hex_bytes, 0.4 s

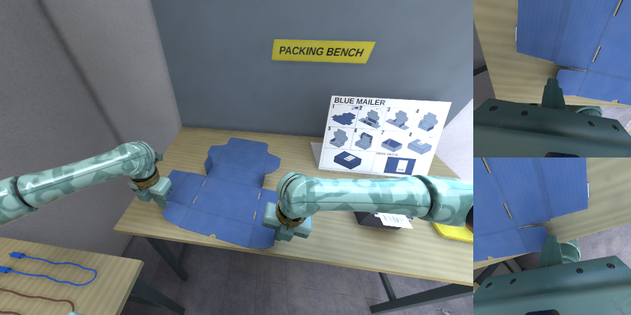R 120 501 210, -4 100 1, 96 4 -28, 0. L -247 501 316, 3 100 0, 96 -3 -28, 0. Base. Head 9 43. Camera 1406, 0 68 73, 100 0 0

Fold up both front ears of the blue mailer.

80B8BB96886C7F5802FF37F87529697887F47FCFEE800800800800800
